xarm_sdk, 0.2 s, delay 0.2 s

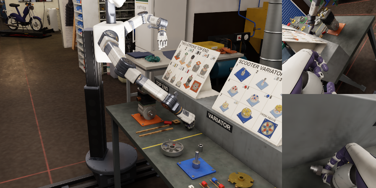R 618 -529 16, 5 34 -94, 99 -16 0, 0, tips 15 37 124, 17 58 125, 6 44 68, -10 40 60, -21 40 54. L 396 153 322, -1 0 -100, -7 100 0, 15, tips 17 -26 106, 17 -68 107, 7 -43 74, -10 -40 66, -22 -40 59. Base. Camera 535 -1998 787, -13 92 -36, 99 13 -1
right.set_servo_cartesian([618.3, -528.7, 16.2, 180.0, -19.9, 81.0])
right.set_gripper_position(0)
right.move_thumb(15.0, 37.1, 124.1)
right.move_index(16.8, 58.4, 125.4)
right.move_middle(6.4, 43.8, 67.6)
right.move_ring(-9.7, 40.3, 60.0)
right.move_little(-20.9, 40.0, 54.4)
left.set_servo_cartesian([396.5, 152.8, 321.8, -180.0, -0.3, -175.8])
left.set_gripper_position(130)
left.move_thumb(16.6, -26.1, 106.3)
left.move_index(17.1, -68.2, 107.3)
left.move_middle(6.5, -43.3, 73.9)
left.move_ring(-9.5, -40.0, 66.1)
left.move_little(-21.6, -39.5, 59.2)
base.move(0.0, 0.0, 0.0)

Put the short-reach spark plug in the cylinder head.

right.set_servo_cartesian([618.4, -528.6, 26.3, 180.0, -19.9, 80.9])
right.move_thumb(17.1, 53.9, 118.3)
right.move_index(18.9, 41.7, 119.2)
right.move_middle(6.5, 43.9, 63.2)
right.move_ring(-9.7, 41.3, 57.0)
right.move_little(-21.2, 40.9, 51.2)
left.set_servo_cartesian([396.5, 153.1, 321.7, -180.0, -0.3, -175.8])
left.set_gripper_position(129)
left.move_thumb(16.6, -25.9, 106.3)
left.move_index(16.8, -68.2, 107.2)
left.move_middle(6.5, -43.4, 73.7)
left.move_ring(-9.6, -40.1, 66.1)
left.move_little(-21.4, -39.5, 58.8)
base.move(-0.1, 0.0, 0.0)
